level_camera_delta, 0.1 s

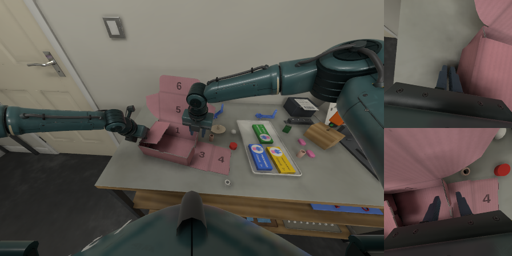R 24 397 392, 3 98 21, 97 2 -24, 38. L -226 453 424, 15 87 46, 97 -4 -23, 7. Base. Head 0 43. Camera 484, 0 68 73, 100 0 0

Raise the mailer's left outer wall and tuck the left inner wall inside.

R500519500501500500500 L495510500502500503502 B500500500 E501500
